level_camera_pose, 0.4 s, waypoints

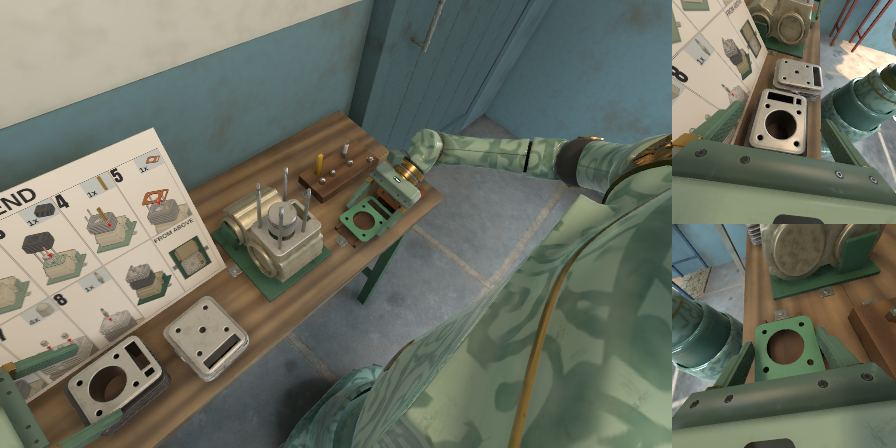R 171 676 470, -60 57 -56, -69 0 73, 85. L -260 601 93, 58 57 59, 71 0 -70, 110. Base. Camera 1457, 12 83 55, 99 -15 0
R543669367440557444431500573085 L435650273558557559571500430110 B500500500

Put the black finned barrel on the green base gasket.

R541650366440557444431500573075
